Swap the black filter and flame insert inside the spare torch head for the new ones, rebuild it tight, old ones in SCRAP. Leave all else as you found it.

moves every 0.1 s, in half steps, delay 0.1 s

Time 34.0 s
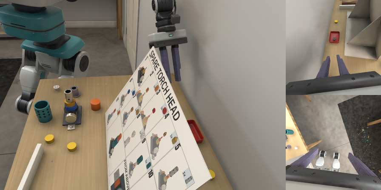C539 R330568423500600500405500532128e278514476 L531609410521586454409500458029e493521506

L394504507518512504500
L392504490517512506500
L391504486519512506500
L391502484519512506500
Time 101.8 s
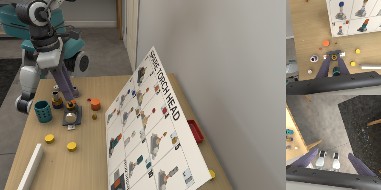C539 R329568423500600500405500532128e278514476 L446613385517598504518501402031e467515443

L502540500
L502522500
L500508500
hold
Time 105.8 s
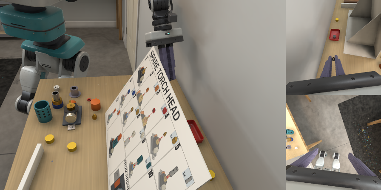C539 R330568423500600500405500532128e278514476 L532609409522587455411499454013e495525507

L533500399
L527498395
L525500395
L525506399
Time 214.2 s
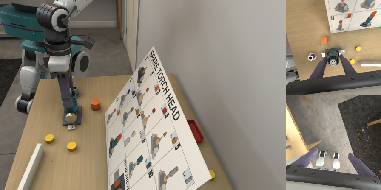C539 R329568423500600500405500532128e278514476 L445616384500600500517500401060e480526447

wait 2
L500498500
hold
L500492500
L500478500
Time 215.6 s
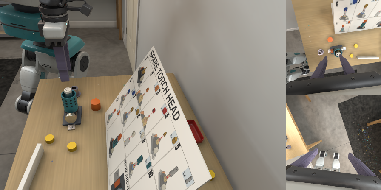C539 R329568423500600500405500532128e278514476 L444596393500600499516499401045e483521455

L485554585502506500500e546562534
L486558581
L489566563502504498500
L492576537
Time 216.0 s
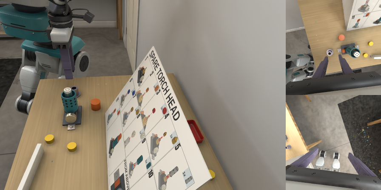C539 R330568423500600500405500532128e278514476 L440608410500600499513499401045e493534463

L496572518
L500554508
L502532502
hold
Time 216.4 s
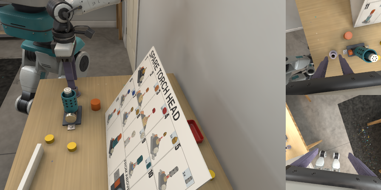C539 R329568423500600500405500532128e278514476 L440622414500600500512500401045e495543463

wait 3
L500500500
hold
hold
L498512500
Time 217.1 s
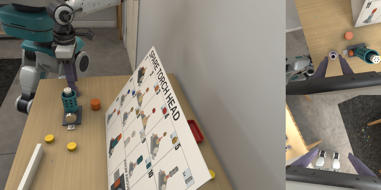C539 R329568423500600500405500532128e278514476 L440623414500600500512500401045e495543463

L500526500
L502540500
L500546502
L500534502
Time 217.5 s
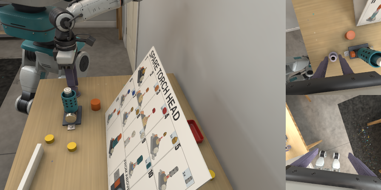C539 R330568423500600500405500532128e278514476 L440629414500600500512500401045e495544462

L498516500
L498506498
L500502500
hold
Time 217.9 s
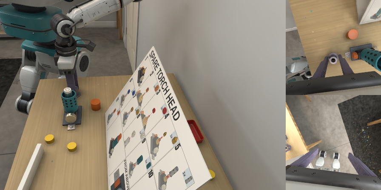C539 R329568423500600500405500532128e278514476 L440633414500600500512500401045e494544461

L500500500500500500460
L500500500500500500460
L500500500500500500460
hold
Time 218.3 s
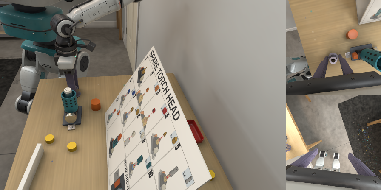C539 R329568423500600500405500532128e278514476 L440633414500600500512500401045e494544461

hold
L500502500500500500472
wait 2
L500486500
L500468500
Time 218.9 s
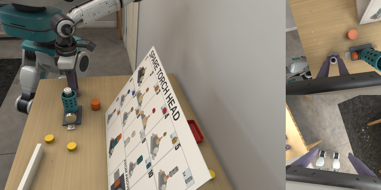C539 R329568423500600500405500532128e278514476 L440633414500600500512500401028e494544461

L501442494
L503420484
L509412465500498500500
L511414447500496500500
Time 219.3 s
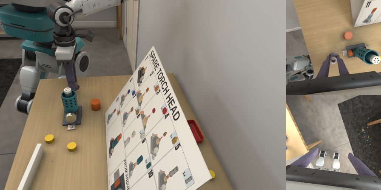C539 R330568423500600500405500532128e278514476 L440621412500600500512500401028e495542462

L511418437500496500500
L510420433500496500500
L512422431500496500500
L512428433498496500500
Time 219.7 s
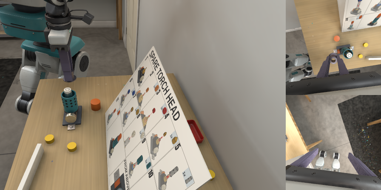C539 R329568423500600500405500532128e278514476 L442603399500600500515500401028e488527458

L510446439
L509470447500498500500
L507514467500498500500
L503550486
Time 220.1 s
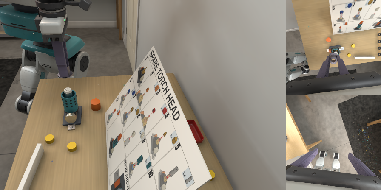C539 R329568423500600500405500532128e278514476 L445591386500600501517501401028e480519452

L503556496
L500540498
L500520500
L500508502
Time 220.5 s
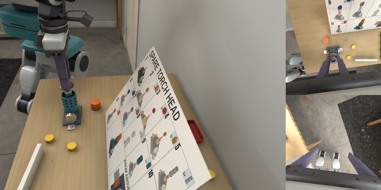C539 R330568423500600500405500532128e278514476 L445601384500600500517500401028e479522450

hold
hold
hold
L500504500
L500510500
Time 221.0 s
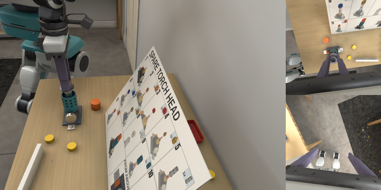C539 R329568423500600500405500532128e278514476 L445602384500600500517500402028e480522450

L500514500
L500512500
hold
L500502500
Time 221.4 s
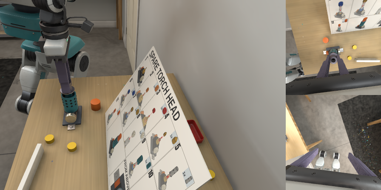C539 R329568423500600500405500532128e278514476 L445604384500600500517500402028e480523449

hold
hold
L502504500
L504506501
L504510501
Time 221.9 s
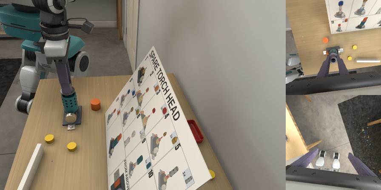C539 R329568423500600500405500532128e278514476 L445605384500600500517500402028e480523449

L502510500
L502508500
hold
hold
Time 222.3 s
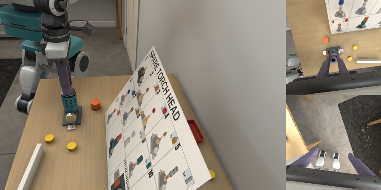C539 R329568423500600500405500532128e278514476 L445606384500600500517500402028e480524449

L502514500
L502524500
L502530500
L502534500
L502528500
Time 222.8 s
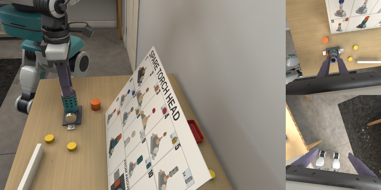C539 R329568424500600500405500532128e278514476 L445608384500600499517499402028e480524449

hold
hold
L502514500
L500504500500500500515
L500500500
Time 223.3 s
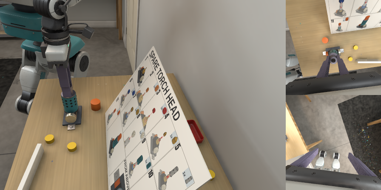C539 R329568424500600500405500532128e278514476 L445608384500600500517500401028e480524449

hold
L500498500
hold
hold
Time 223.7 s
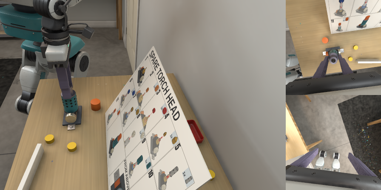C539 R329568423500600500405500532128e278514476 L445608384500600500517500401043e480524449

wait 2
L500498500
L500484500
L500466500
L500438500
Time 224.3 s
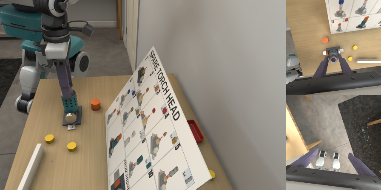C539 R330568423500600500405500532128e278514476 L445605384500600499517499401043e480524449

L500416500
L500412500
L504426503
L514472509
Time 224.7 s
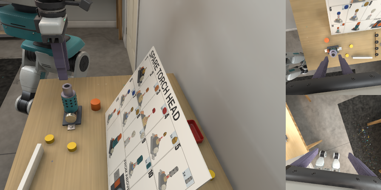C539 R329568423500600500405500532128e278514476 L445588384500600499517499401043e479519452

L527522518502500500508
L536562524e540546516
L540584526
L543596529
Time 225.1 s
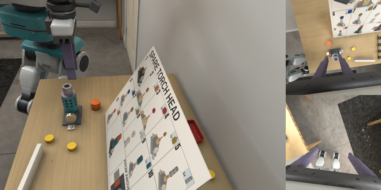C539 R329568423500600500405500532128e278514476 L451595388500600500517500401044e484522455

L545596530
L543592527
L538584524
L523564517
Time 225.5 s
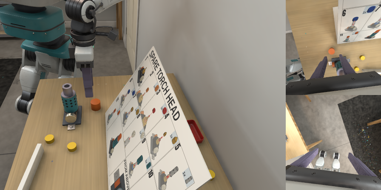C539 R329568423500600500405500532128e278514476 L460613394499600500517500401051e493539461

L511542508
L505520505
L502506502
hold
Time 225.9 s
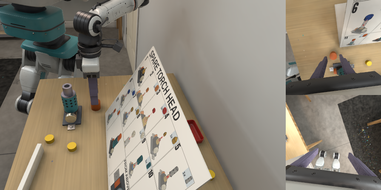C539 R329568423500600500405500532128e278514476 L463623396499600500517500401051e496550463

hold
hold
L500512500
L502524500
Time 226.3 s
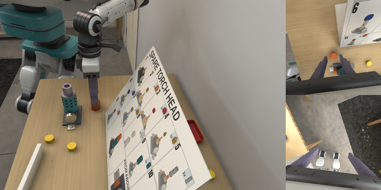C539 R329568423500600500405500532128e278514476 L463623396500600500517500401051e496550463

L502536500
L500542500
L500532500
L498516500
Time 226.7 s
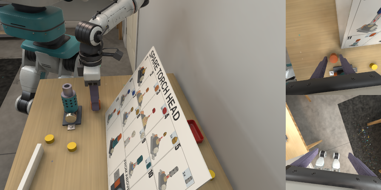C539 R330568423500600500405500532128e278514476 L463631397500600500517500401051e496550463

L498506498
hold
hold
L500500500500500500460
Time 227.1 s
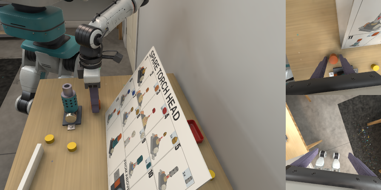C539 R329568423500600500405500532128e278514476 L463632396500600500517500401051e496549462

L500500500500500500460
L500500500500500500460
hold
L500502500500500500460
L500500500500500500490
L500500500500500500490
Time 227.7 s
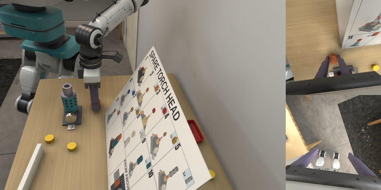C539 R329568423500600500405500532128e278514476 L463632396500600500517500401034e496549462

L500502500500500500490
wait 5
L500484500
L500464500
L500434500
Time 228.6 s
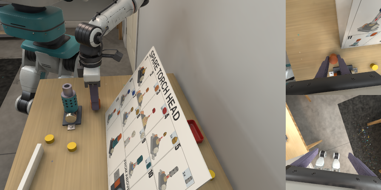C539 R329568423500600500405500532128e278514476 L463631396500600500517500401034e496550463

L498410498
L486400491
L471398482
L457402473
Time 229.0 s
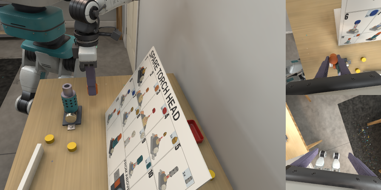C539 R330568423500600500405500532128e278514476 L462613395500600500517500401034e495543463

L450404467
L450408467
L453418470
L460446474
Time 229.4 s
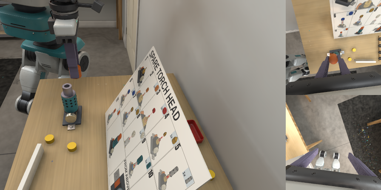C539 R329568423500600500405500532128e278514476 L452592389500600500517500401034e485523456

L468480477
L482526486
L497558495
L502562500
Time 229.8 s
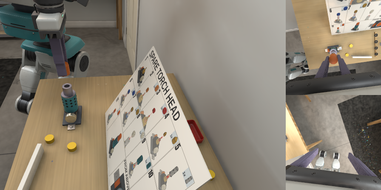C539 R329568423500600500405500532128e278514476 L445589384500600500517500401034e478518451

L500546500
L500522500
hold
L500500500
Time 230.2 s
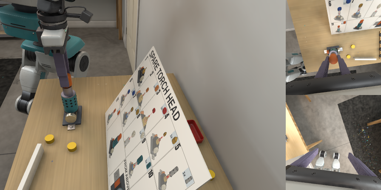C539 R329568423500600500405500532128e278514476 L445598384500600500517500401034e479521450

hold
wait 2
L500506500
L500512500
L500514500
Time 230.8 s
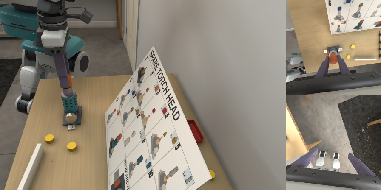C539 R329568423500600500405500532128e278514476 L445598384500600500517500401034e479521450

L500512500
hold
hold
L502508502
hold
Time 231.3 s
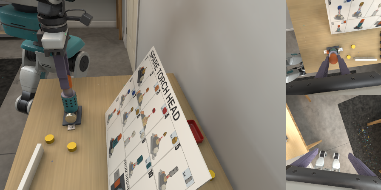C539 R329568423500600500405500532128e278514476 L445599384500600500517500401034e479521450

hold
L502506500
L502502500
hold
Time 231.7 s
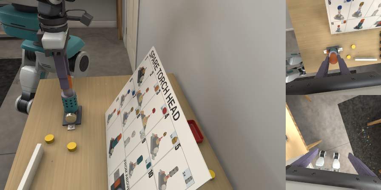C539 R329568423500600500405500532128e278514476 L445599384500600500517500401034e480522450

L504502503
hold
L502500502
L500500502
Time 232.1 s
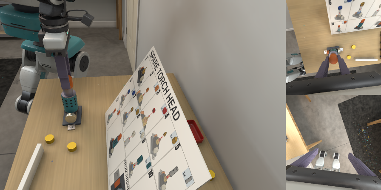C539 R329568423500600500405500532128e278514476 L445600385500600500517500401034e480522450

L498500502
L496500501
hold
L496500499
L496500497
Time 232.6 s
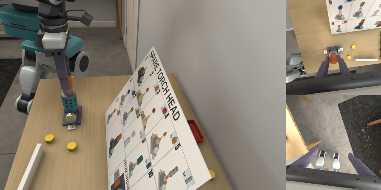C539 R330568423500600500405500532128e278514476 L445600385500600500517500401034e480522450

hold
L498500498
L499500496
L501500496
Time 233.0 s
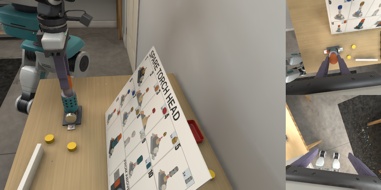C539 R330568423500600500405500532128e278514476 L445600384500600500517500401034e479521450

hold
L502500498
L504500499
hold
